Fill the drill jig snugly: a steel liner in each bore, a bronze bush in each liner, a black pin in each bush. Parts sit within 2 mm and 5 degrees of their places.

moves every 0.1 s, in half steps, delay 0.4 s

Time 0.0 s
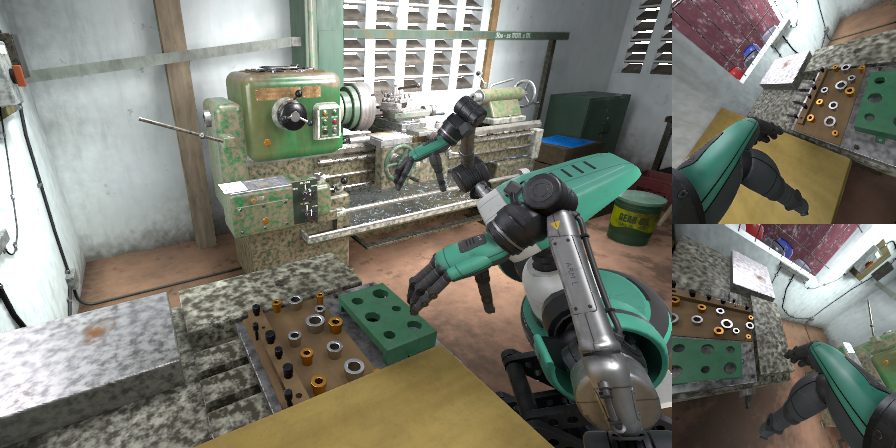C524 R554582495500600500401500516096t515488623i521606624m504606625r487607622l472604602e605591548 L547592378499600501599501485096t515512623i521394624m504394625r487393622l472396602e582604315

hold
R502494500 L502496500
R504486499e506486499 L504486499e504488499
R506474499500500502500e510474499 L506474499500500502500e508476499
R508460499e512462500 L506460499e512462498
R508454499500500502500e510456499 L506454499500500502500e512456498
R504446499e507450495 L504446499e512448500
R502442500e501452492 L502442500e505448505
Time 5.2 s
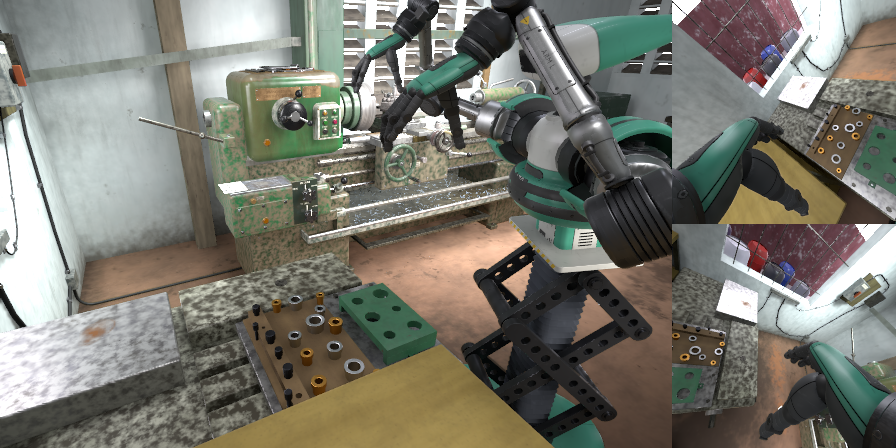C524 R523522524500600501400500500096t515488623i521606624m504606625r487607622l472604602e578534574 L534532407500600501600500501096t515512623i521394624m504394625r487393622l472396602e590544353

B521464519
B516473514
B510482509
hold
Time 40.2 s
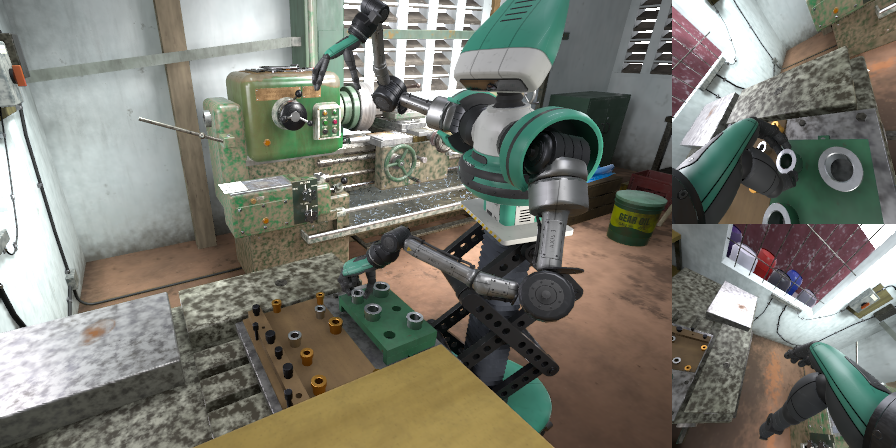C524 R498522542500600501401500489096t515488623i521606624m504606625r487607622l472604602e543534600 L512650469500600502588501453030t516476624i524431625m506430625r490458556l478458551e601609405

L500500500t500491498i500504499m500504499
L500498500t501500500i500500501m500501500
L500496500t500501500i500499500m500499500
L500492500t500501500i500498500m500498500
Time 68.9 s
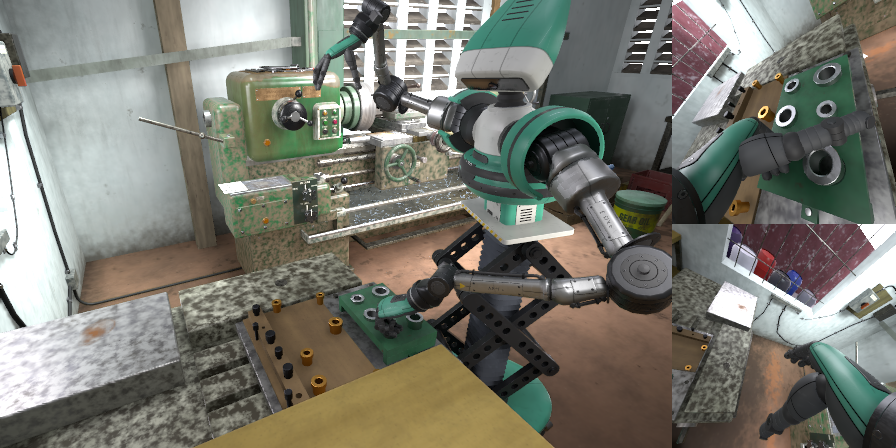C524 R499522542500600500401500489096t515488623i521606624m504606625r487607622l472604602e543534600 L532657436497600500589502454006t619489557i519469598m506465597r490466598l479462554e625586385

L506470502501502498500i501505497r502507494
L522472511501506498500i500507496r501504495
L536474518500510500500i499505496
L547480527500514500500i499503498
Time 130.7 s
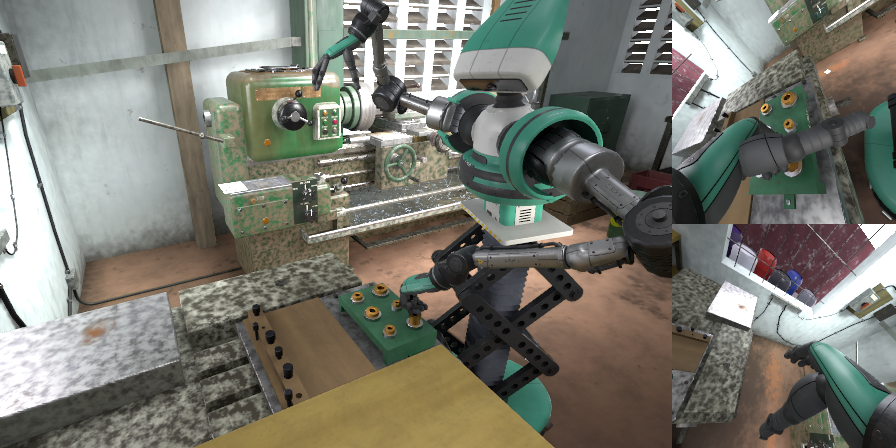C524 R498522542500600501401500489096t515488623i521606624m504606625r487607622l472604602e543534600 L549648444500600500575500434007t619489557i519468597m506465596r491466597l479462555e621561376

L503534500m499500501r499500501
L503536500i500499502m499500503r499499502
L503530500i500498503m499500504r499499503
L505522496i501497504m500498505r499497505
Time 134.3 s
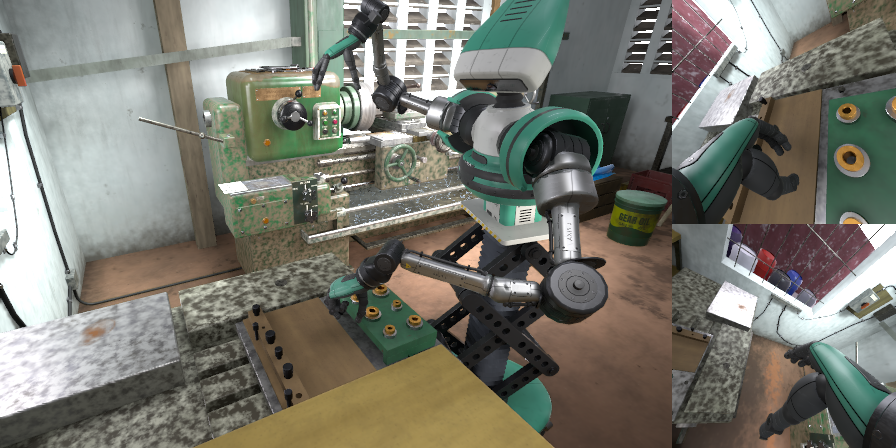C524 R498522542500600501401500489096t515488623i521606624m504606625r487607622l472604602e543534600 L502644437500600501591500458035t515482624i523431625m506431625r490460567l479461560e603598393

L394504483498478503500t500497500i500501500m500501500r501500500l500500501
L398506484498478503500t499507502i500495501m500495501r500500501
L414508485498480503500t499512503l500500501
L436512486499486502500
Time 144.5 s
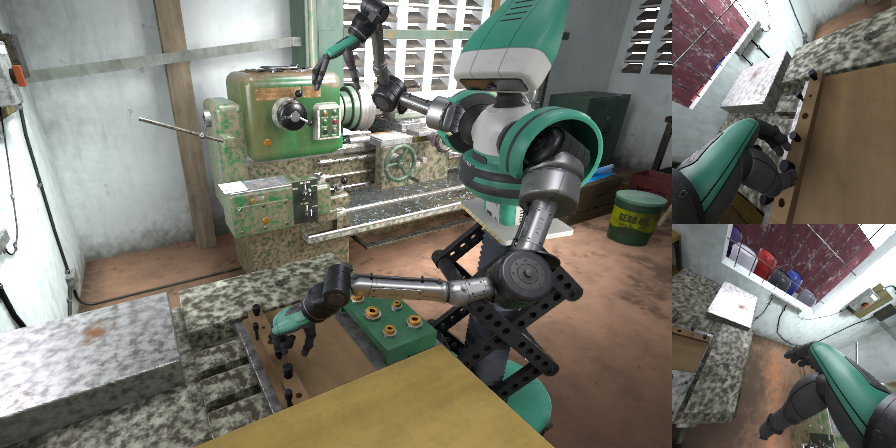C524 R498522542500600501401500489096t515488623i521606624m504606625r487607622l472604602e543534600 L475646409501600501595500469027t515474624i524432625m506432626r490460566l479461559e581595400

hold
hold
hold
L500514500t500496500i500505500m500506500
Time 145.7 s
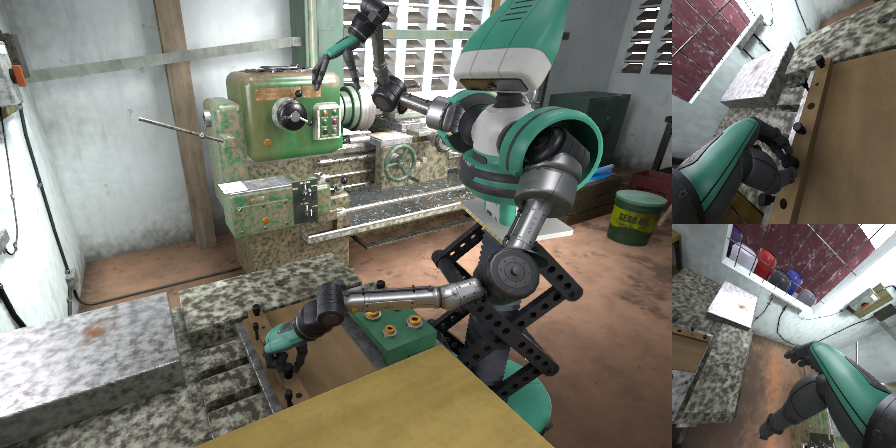C524 R498522542500600501401500489096t515488623i521606624m504606625r487607622l472604602e543534600 L472653406500600501595501470017t515471625i524439626m506439626r490460566l479461559e578596403

Lr500500497l501500497
Li498508497m500509496r500500497
Lt501484495r500500497l501499498
L500488500i499509497r500500497l501500498
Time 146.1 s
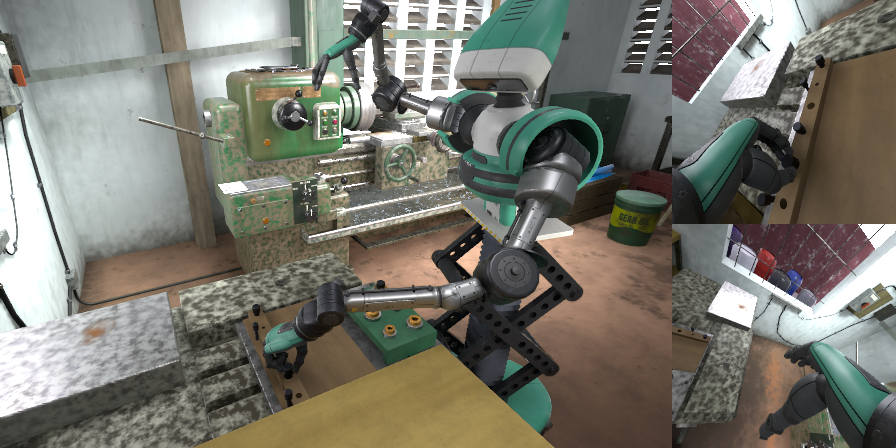C524 R498522542500600501401500489096t515488623i521606624m504606625r487607622l472604602e543534600 L472653406500600501595501470014t515470624i524440626m506440625r490460565l478460558e578596403

L500476500r500500497l500500498
L500462500
L503458502t501483494r500499497l500500498
L510458510500502500500t501481494i498509497m499510496l500499498
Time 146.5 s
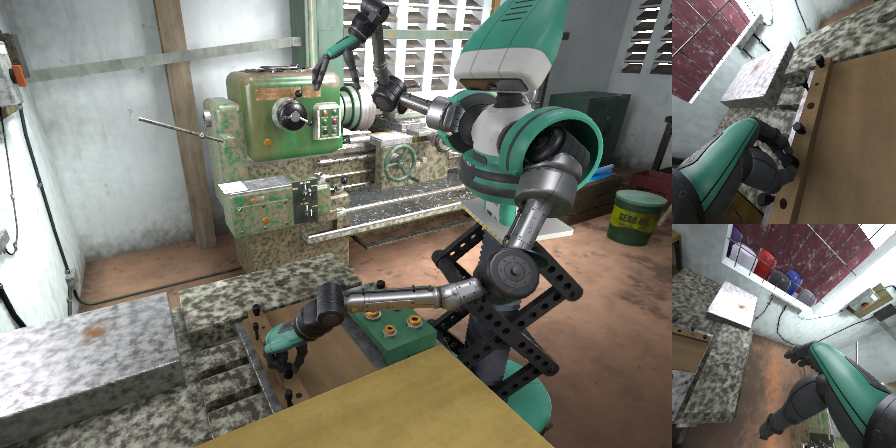C524 R498522542500600501401500489096t515488623i521606624m504606625r487607622l472604602e543534600 L472653406500600501595501470014t516469624i523440625m507440625r490460561l479460555e578596403

L522464521t501479493i498511496m499511495
L544470541501502498500t502478492m499512495r500499499l500499499
L565476561501504498500l500499499
L578480576500506500500i497511496r500499499
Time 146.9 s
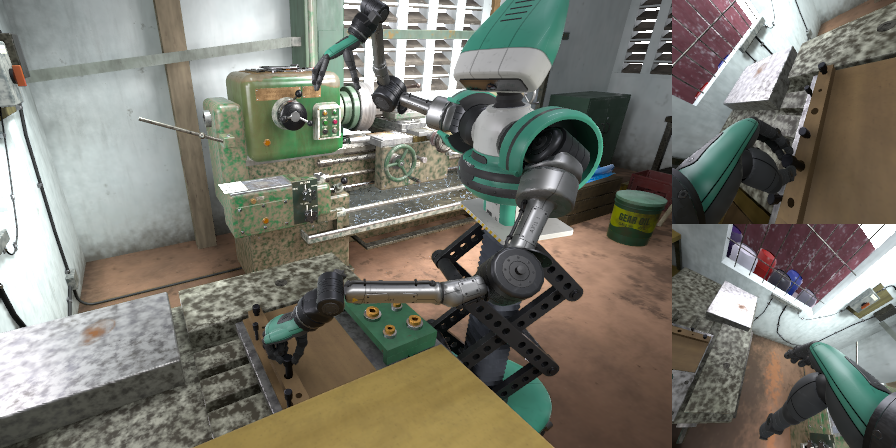C524 R498522542500600501401500489096t515488623i521606624m504606625r487607622l472604602e543534600 L472646406500600501595501470014t516469624i524440625m507440625r490460558l479460553e579595401

L587482582500506500500t502478492r500499499
L589486586501506498500
L588488583501506498500
L587490585501506498500r499499499
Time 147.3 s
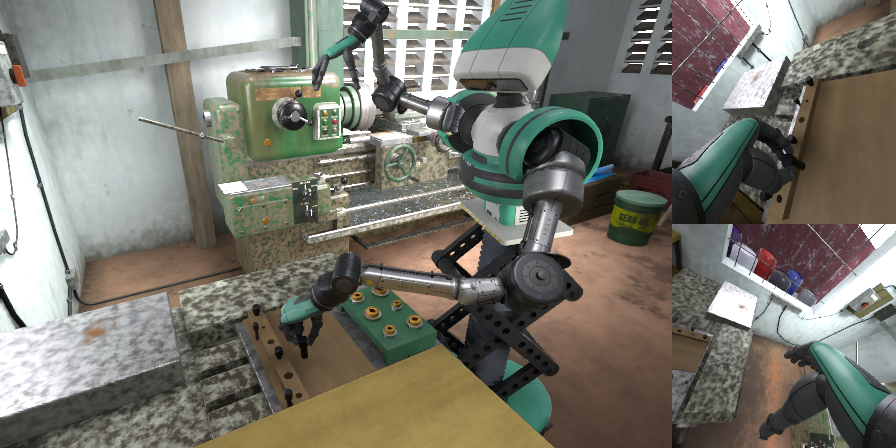C524 R498522542500600501401500489096t515488623i521606624m504606625r487607622l472604602e543534600 L482640415500600501595501468013t516469624i525440625m506440626r490459557l478459551e586595396

L587492582501506498500e546492484
L580494574
L568494563501504498500
L546496543
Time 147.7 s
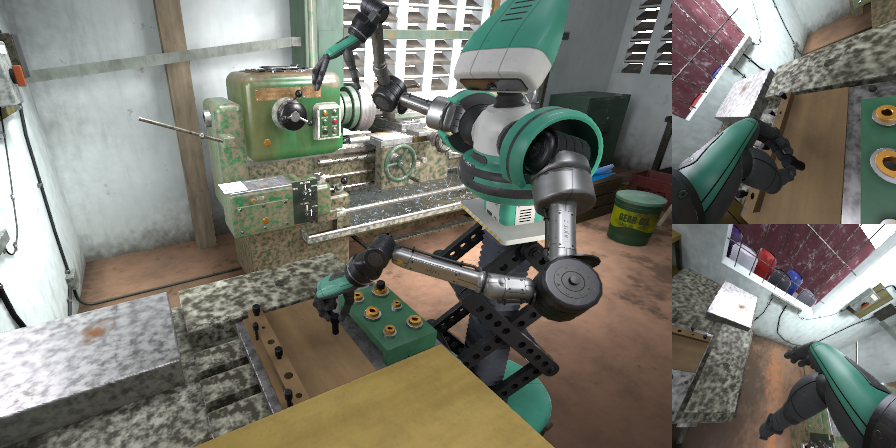C524 R498522542500600501401500489096t515488623i521606624m504606625r487607622l472604602e543534600 L499638431499600500594501465013t516469624i524440625m506440626r490458556l478458551e599595392

L523496524
L507500507
hold
hold
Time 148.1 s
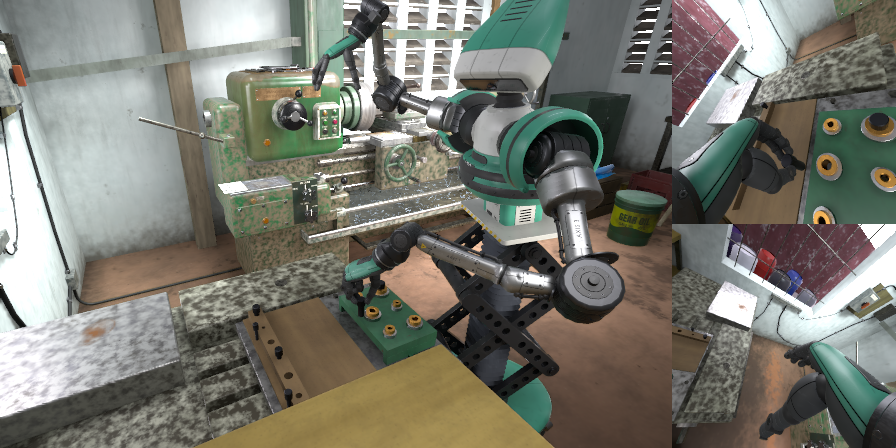C524 R498522542500600501401500489096t515488623i521606624m504606625r487607622l472604602e543534600 L514636445500600501592501462013t516469624i524440625m506440626r490457556l478458551e607594389

hold
L516500516
L529504528
L527506527
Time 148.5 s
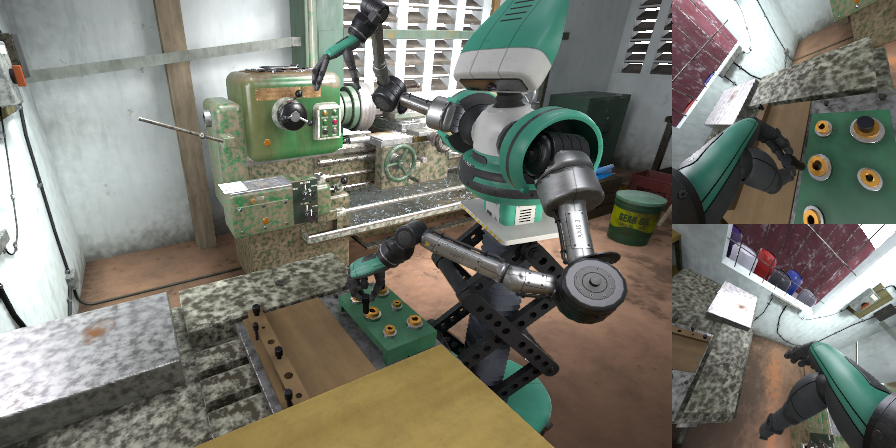C524 R498522542500600501401500489096t515488623i521606624m504606625r487607622l472604602e543534600 L516637447500600501592500462013t516469624i524440625m506440626r490457556l478458551e608595389

L517504514
L507506507
L503510502
L500514500
L502516501
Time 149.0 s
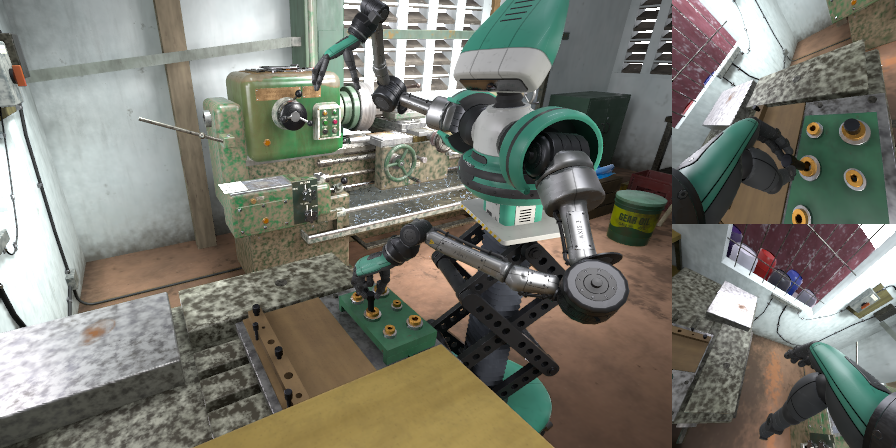C524 R498522542500600501401500489096t515488623i521606624m504606625r487607622l472604602e543534600 L520637451500600501592500462013t516469624i524440625m506440626r490457556l478458551e610595390

L502520501
L503526500
L503530500
L503530500
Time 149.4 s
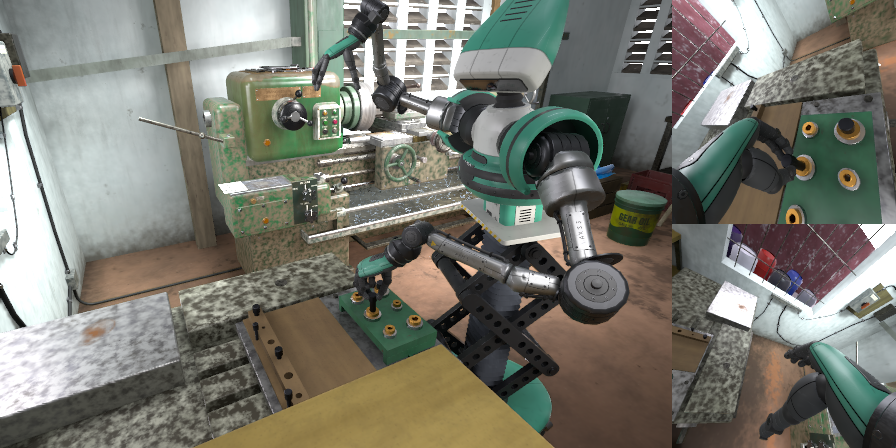C524 R498522542500600501401500489096t515488623i521606624m504606625r487607622l472604602e543534600 L520639452500600501592500462013t516469624i524440625m506440626r490457556l478458551e611596390

L503530500
L503530500
L503522500
hold
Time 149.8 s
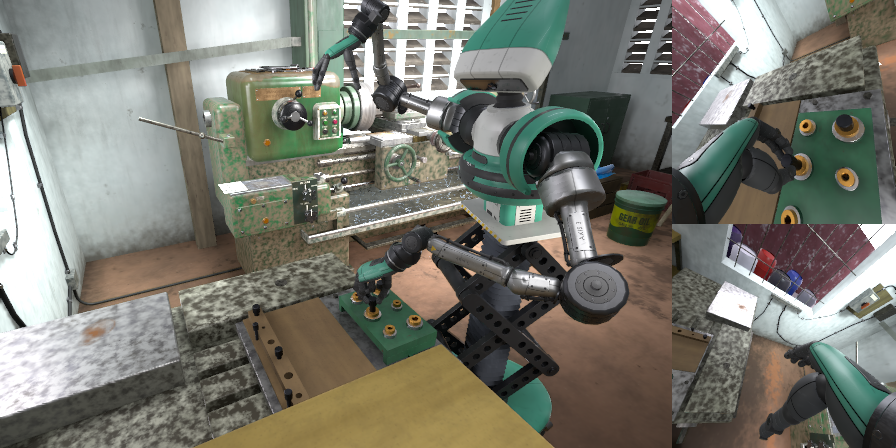C524 R498522542500600501401500489096t515488623i521606624m504606625r487607622l472604602e543534600 L521643452500600501592501462013t516469624i524440625m506440626r490457556l478458551e612597391

hold
L503504500t500489497i499506498m500506498
L500498500t500501500i500501500m500501500
L500496500i500499500m500499500
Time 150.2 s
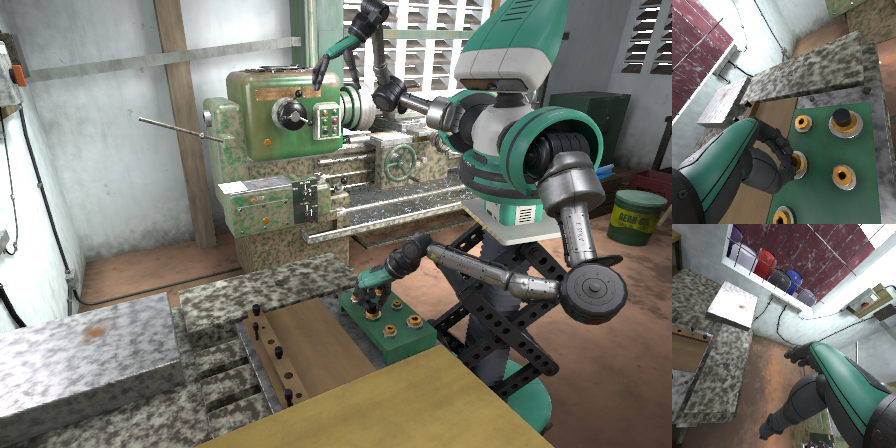C524 R498522542500600501401500489096t515488623i521606624m504606625r487607622l472604602e543534600 L521647452500600501592501462013t516469624i524440625m506440625r490457556l478458551e612598392

L500494500t500501500i500498500m500498500
L500484500t500501500i500498500m500497500
L500474500t500502500i500497500m500497500
L495470497t500503500i500496500m500497500
L484476491t500502500i500496500m500496500r500502503l500500502
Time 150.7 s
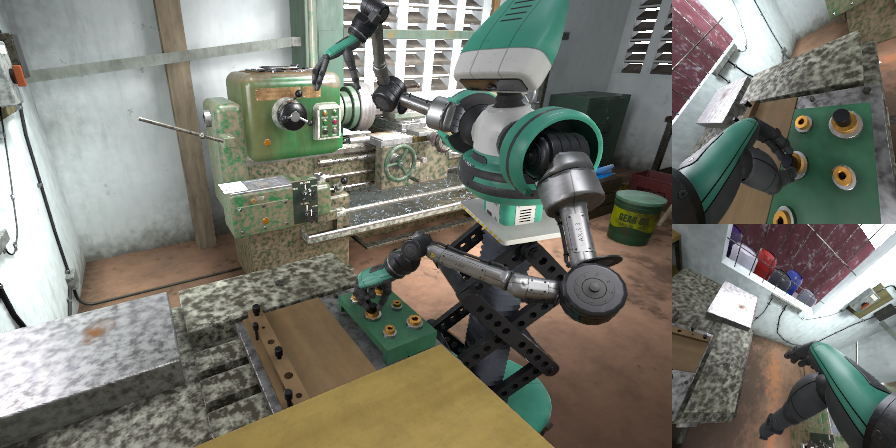C524 R498522542500600501401500489096t515488623i521606624m504606625r487607622l472604602e543534600 L521647452500600501592500462016t516471624i524439626m506440626r490457556l478458551e612598392

L462482478r500502506l501502505
L440490464500498500500t500499500r500501504l500501503
L421496453500496500500r500499505l501502505
L409500445500494500500r500500505l501501504
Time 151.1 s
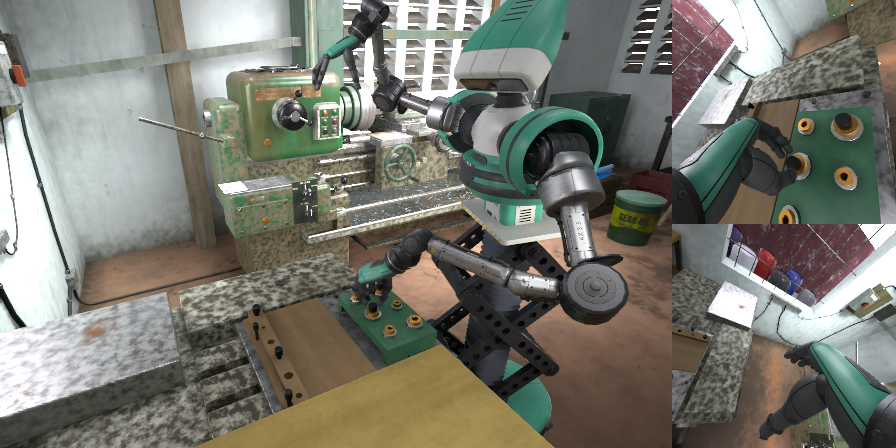C524 R498522542500600501401500489096t515488623i521606624m504606625r487607622l472604602e543534600 L521643452500600501592500462022t515473624i524436626m506436626r490457556l478458551e611597391

L404504441
L404508441499496502500r500501503
L403512443499494502500l500500501
L403512443499494502500
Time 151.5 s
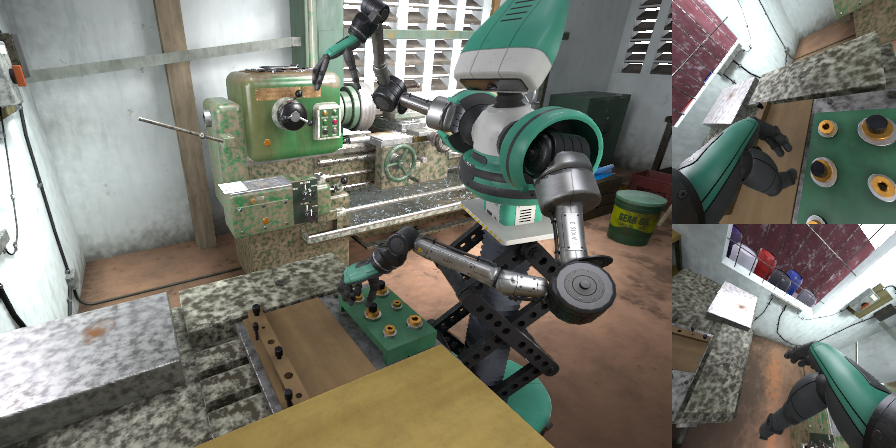C524 R498522542500600501401500489096t515488623i521606624m504606625r487607622l472604602e543534600 L510640445500600501593500463025t515473624i524433626m506433626r490459561l478460555e605597392

L403514443499494502500
L406516442
L414518448499496502500
L428518456499496502500
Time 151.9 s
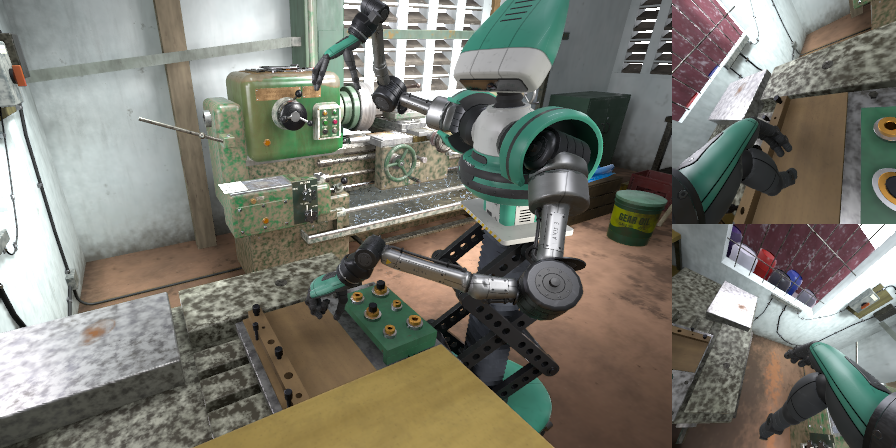C524 R498522542500600501401500489096t515488623i521606624m504606625r487607622l472604602e543534600 L491642434501600501594500466025t515473624i524433626m506433626r490460566l479461559e593598397

L452518471
L474516481
L490512493
L498506496499498502500
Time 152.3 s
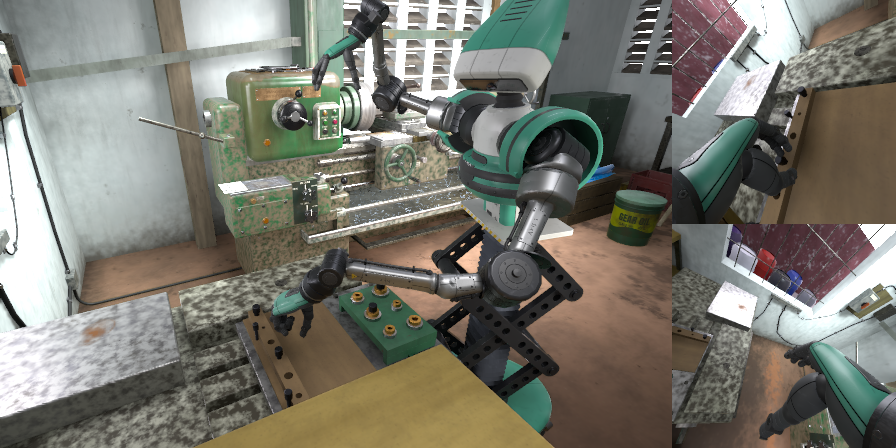C524 R498522542500600501401500489096t515488623i521606624m504606625r487607622l472604602e543534600 L472645423501600501595500468025t515473624i524433626m506433626r490460566l478461559e578597404

hold
hold
hold
L502516501t500495500i500506500m500506499
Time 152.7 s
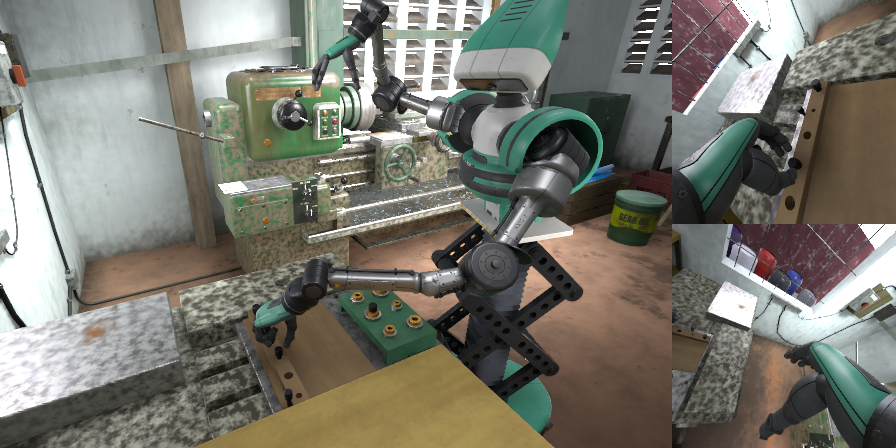C524 R498522542500600501401500489096t515488623i521606624m504606625r487607622l472604602e543534600 L465648419500600501595500469025t515473624i524433626m506433626r490460566l478461559e571595408

L502530501
L502528501i500506500m500506500
L500512500t499496500i500506500m500505500
Lt499496500i500506500m500505500
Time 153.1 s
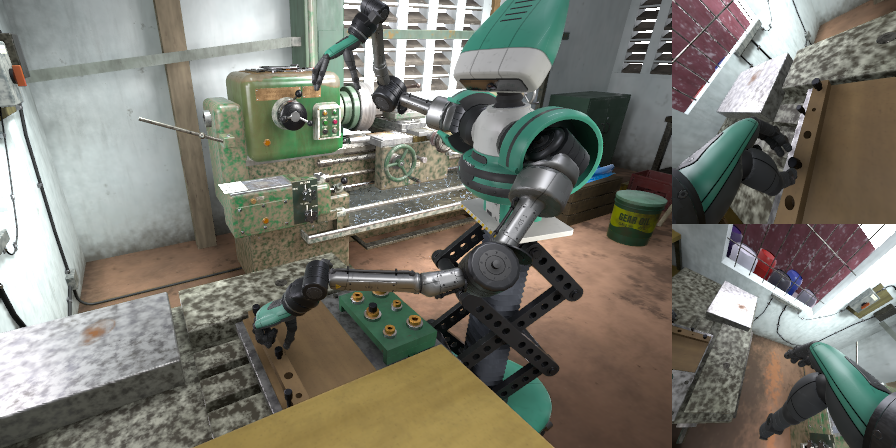C524 R498522542500600501401500489096t515488623i521606624m504606625r487607622l472604602e543534600 L465648419500600501595500470024t515473624i524433626m506433626r490460566l478461559e571595408

Lt499500500i500502500m500501500
Lt501492497i499504498m500504498r500500499l501500499
Lt502484494i498507496m499508496r500500497l501500497
Lt503479492i497511496m499511495
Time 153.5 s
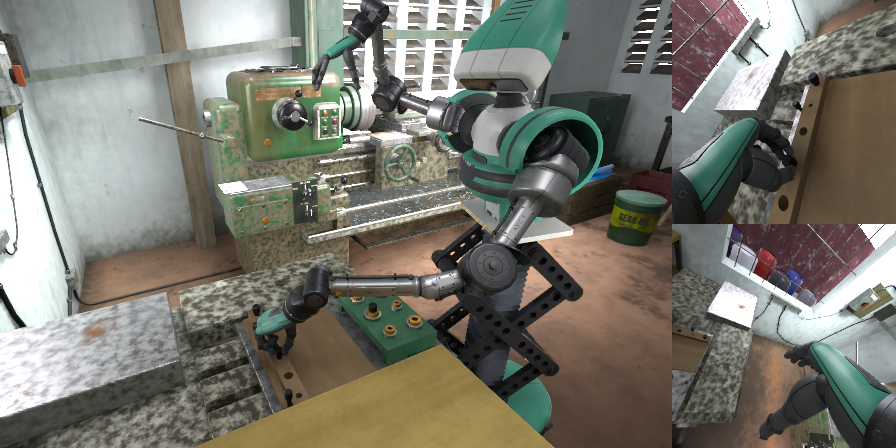C524 R498522542500600501401500489096t515488623i521606624m504606625r487607622l472604602e543534600 L465653419500600501595500470012t515468625i524441626m506440626r490460566l478461559e571596409

Lr500500497l501500497
Lt502481493i498511496r500500497l501500498
L500498500l500500498
L500488500r500500497l500500498
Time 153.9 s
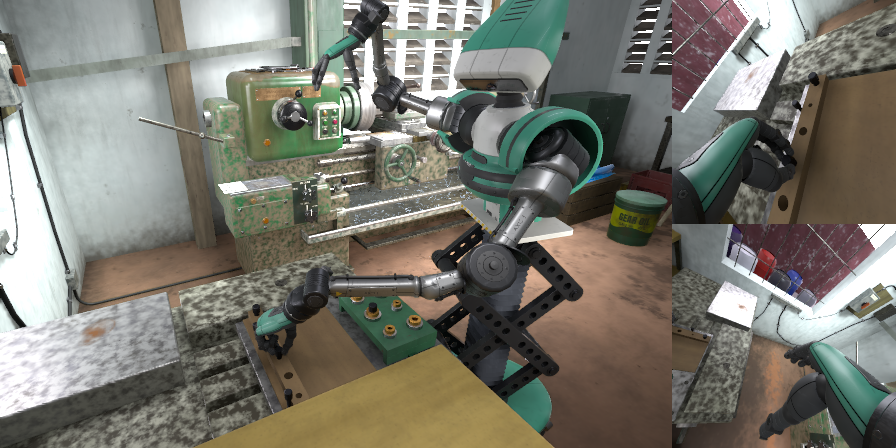C524 R498522542500600501401500489096t515488623i521606624m504606625r487607622l472604602e543534600 L465653419500600501595500470009t515466624i524442625m506441625r490460564l479461558e571596409

L500474500
L500462500r500499497l500499498
L502460501
L509462509500502500500
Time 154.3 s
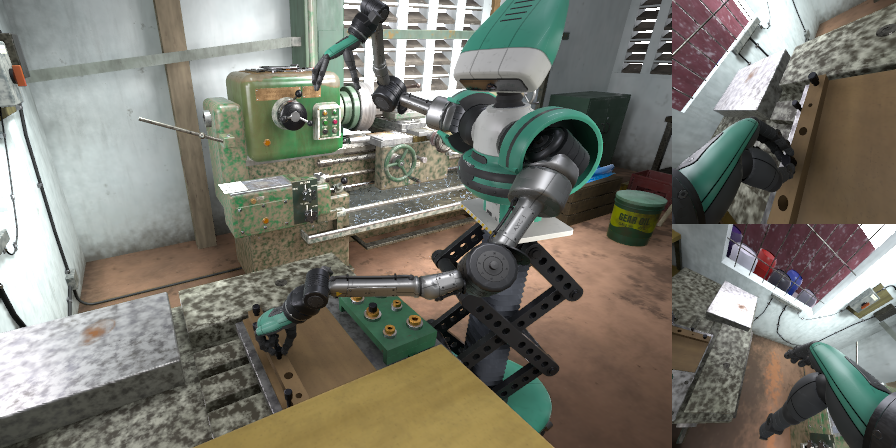C524 R498522542500600501401500489096t515488623i521606624m504606625r487607622l472604602e543534600 L465653419500600501595500470008t515466624i524442625m505441625r490460561l479461555e571596409

L519464518r500499498l500499498
L536470538501504498500
L551474556500506500500
L563482570500508500500r500498499l500499500
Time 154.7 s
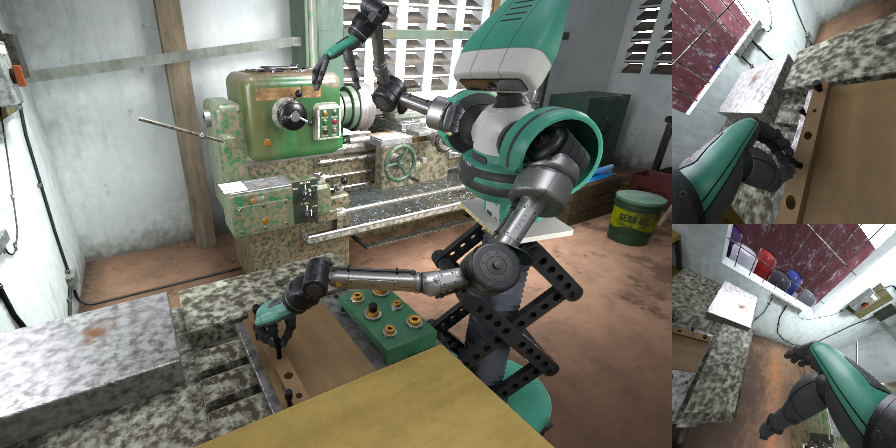C524 R498522542500600501401500489096t515488623i521606624m504606625r487607622l472604602e543534600 L465646419500600501595500470008t515466624i524443625m505442625r490459558l479460553e572595407

L568484573500510500500
L571486576501510498500
L571488576503508500500
L571490576501508498500
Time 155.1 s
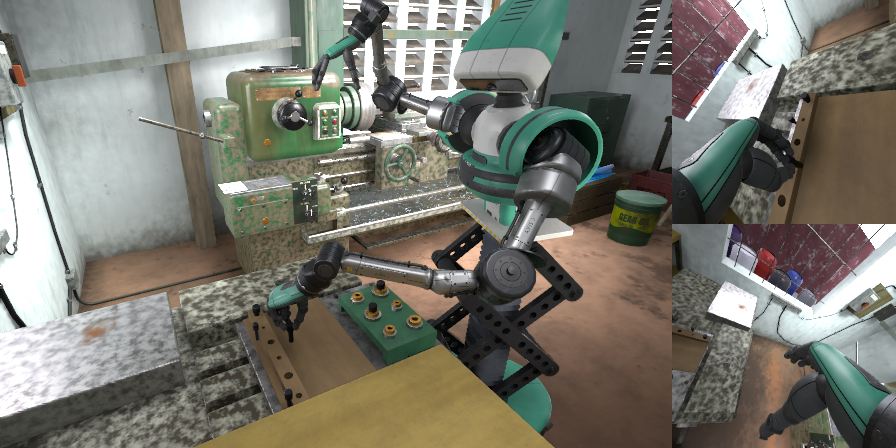C524 R498522542500600501401500489096t515488623i521606624m504606625r487607622l472604602e543534600 L473640427500600500594501467008t515466624i524443625m505442625r490459556l478459551e577596404

L571492576501510498500
L568494576501510498500
L570496574501508498500e525506496
L563494567501508498500
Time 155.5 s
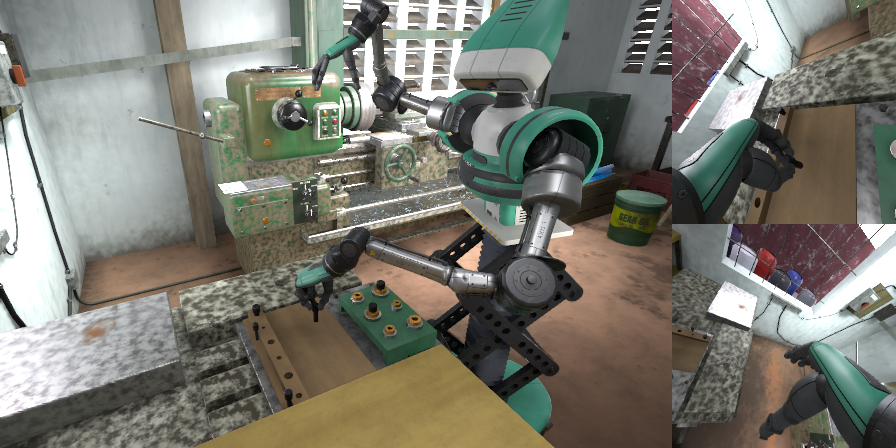C524 R498522542500600501401500489096t515488623i521606624m504606625r487607622l472604602e543534600 L487638442499600501592501462008t515466624i524443625m505442625r490457556l478458551e586599401

L552494554
L535498537501504498500
L519498521
L507500507500502500500
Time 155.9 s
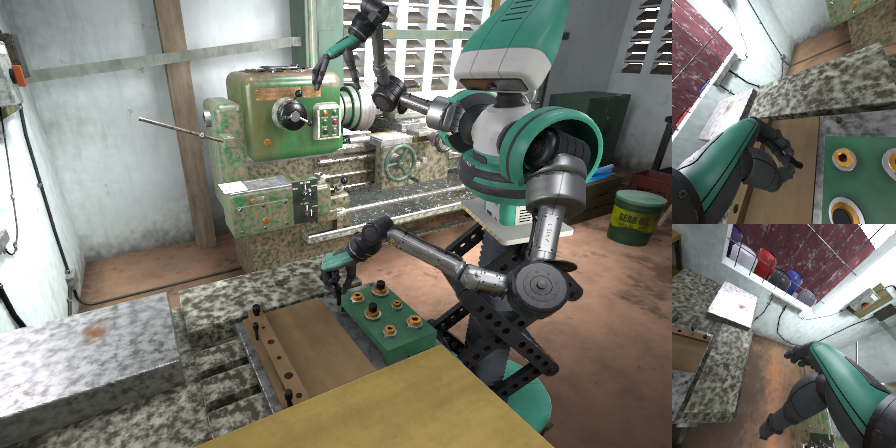C524 R498522542500600501401500489096t515488623i521606624m504606625r487607622l472604602e543534600 L501637457500600501590501456008t515466624i524443625m505442625r490457556l478458551e592602400

hold
L500502500
L500500500
hold
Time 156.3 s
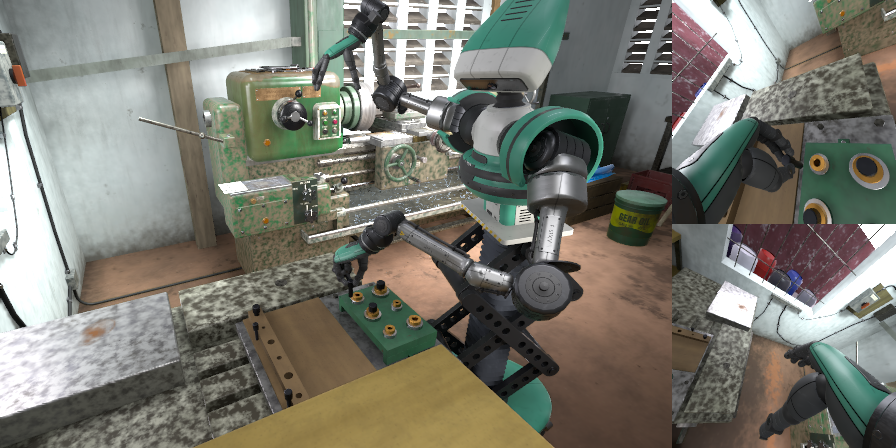C524 R498522542500600501401500489096t515488623i521606624m504606625r487607622l472604602e543534600 L507636464500600501589500454008t515466624i524443625m505442625r490457556l478458551e595603400

hold
L516502516
L528504530
L529506531
L516504519
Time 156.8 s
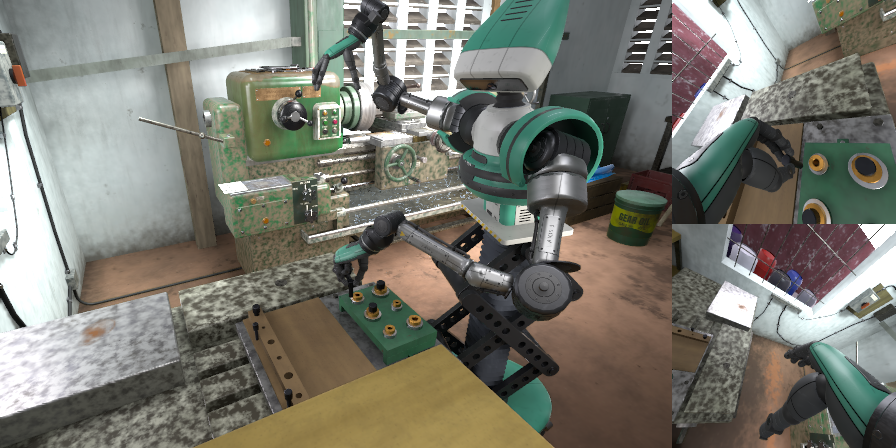C524 R498522542500600501401500489096t515488623i521606624m504606625r487607622l472604602e543534600 L507637464500600501589500454008t515466624i524443625m505442625r490457556l478458551e595603400

L507508507
L502510501
L500514500
L500516500
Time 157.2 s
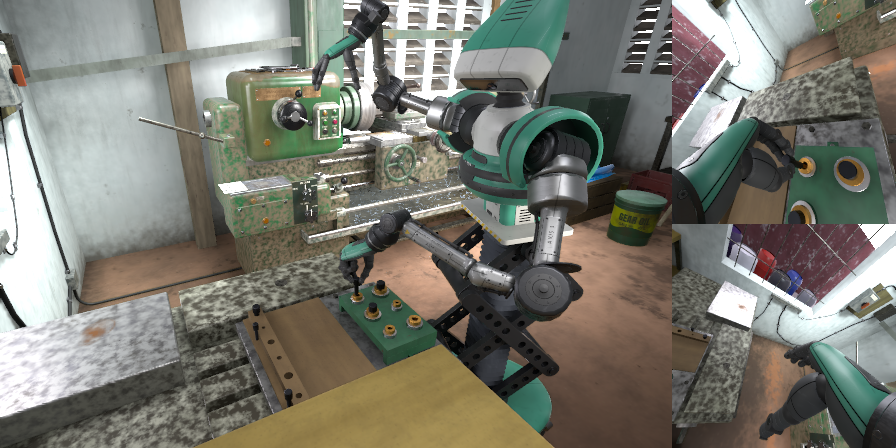C524 R498522542500600501401500489096t515488623i521606624m504606625r487607622l472604602e543534600 L512638468500600501589501454008t515466624i524443625m505442625r490457556l478458551e596604401

L503520500
L503526500
L501530498
L501532498
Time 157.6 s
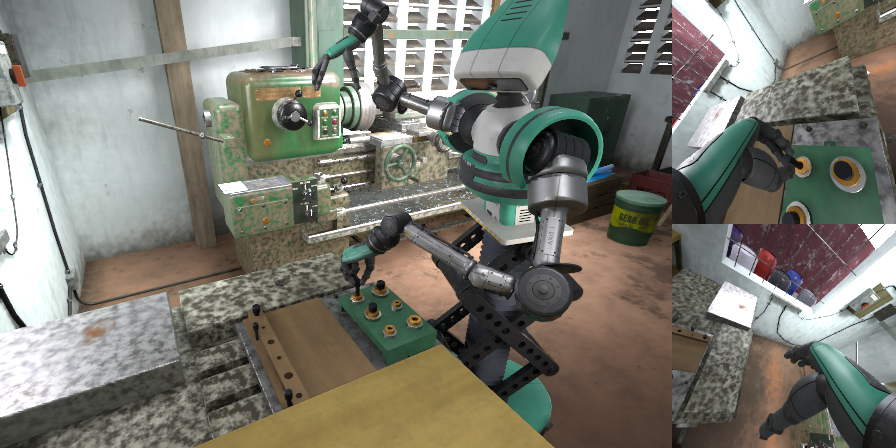C524 R498522542500600501401500489096t515488623i521606624m504606625r487607622l472604602e543534600 L512640469500600501589501454008t515465624i524443625m505442625r490457556l478458551e597605402

L503532500
L502530501i497511495
L502522501
hold
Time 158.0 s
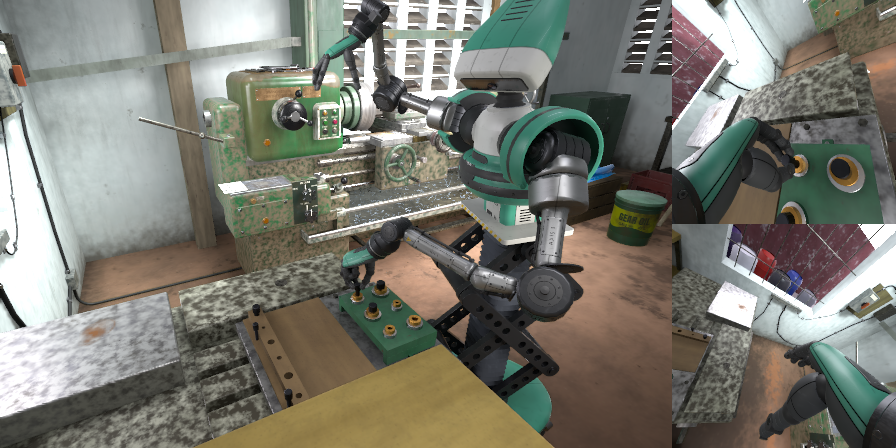C524 R498522542500600501401500489096t515488623i521606624m504606625r487607622l472604602e543534600 L512644469500600501589501454008t515465624i524443625m505442625r490457556l478458551e598605402

hold
L501502498t502486495i498508497m500507497
L500498500t500495499i499503499m500502499
L500496500t500501500i500499500m500499500
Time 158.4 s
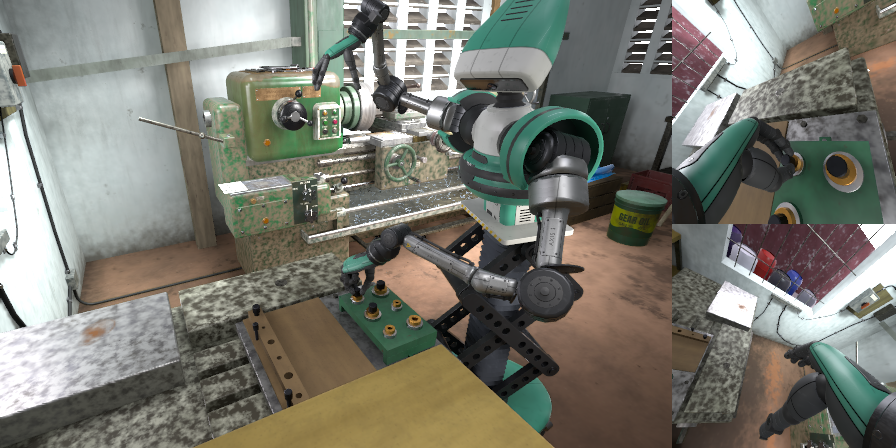C524 R498522542500600501401500489096t515488623i521606624m504606625r487607622l472604602e543534600 L512647469500600501589501454008t515465624i524443625m505442625r490457556l478458551e599606403

L500494500t500501500i500499500m500499500
L500482500t500501500i500498500m500498500
L500472500t500502500i500498500m500498500
L496468495t500503500i500497500m500497500
L493472483500498500500i500497500m500497500r500501502l500501501
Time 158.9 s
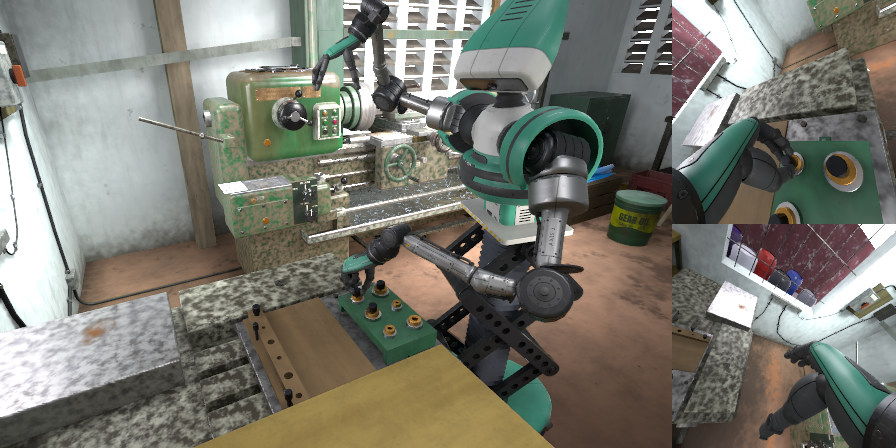C524 R498522542500600501401500489096t515488623i521606624m504606625r487607622l472604602e543534600 L512647469500600501589500454011t515467624i524441625m505441625r490457556l478458551e599606403

L482478460500496500500i500497500r500502506l501502505
L469484436500492500500m501498500r500501505l500501503
L460492415500490500500t500501500m501499500r500501503l501501505
L455494401500488500500r500500502l501501504
